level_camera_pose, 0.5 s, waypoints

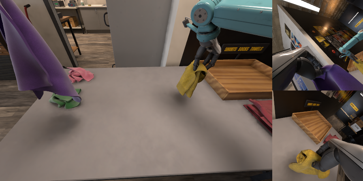R 277 247 414, -17 99 -2, 98 17 11, 9, tips 13 33 125, 21 57 125, 4 58 126. L -253 -19 252, 58 65 50, -48 76 -43, 2, tips 15 -37 124, 21 -54 127, 4 -54 126. Base. Head 0 43. Camera 1280, 0 68 73, 100 0 0
R569562353483599498598517511009t500500500i500500500m500500500 L437495313558565550452576457002t500500500i500500500m500500500 B500500500 E500500

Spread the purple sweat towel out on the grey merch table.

R570562354483599498598517510000t503510497i499495498m500496498 L437495313558565550452576457000t504467484i498525487m501511494 B522357504
